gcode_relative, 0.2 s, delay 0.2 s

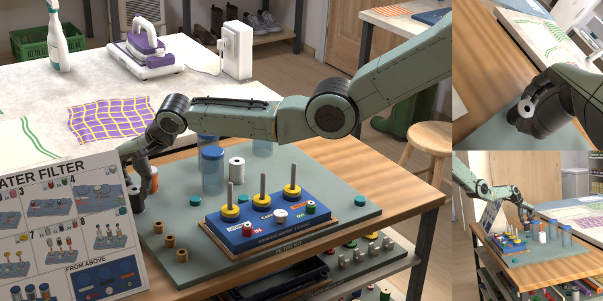R 672 491 82, 0 0 -100, 93 38 0, 32, tips 19 31 148, 31 82 150, 8 82 149, -13 49 72. Base. Camera -564 955 927, 75 -44 -49, -50 -87 0

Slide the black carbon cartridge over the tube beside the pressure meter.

G91 G1 X-4.6 Y-6.9 Z37.2 A0.1 B-0.1 C-0.1 S17.4
M100 (thumb) 0.0 2.9 -0.9
M100 (index) -0.1 -1.5 -0.7
M100 (middle) 0.0 -1.5 -0.7
M100 (ring) 0.0 0.6 -1.0
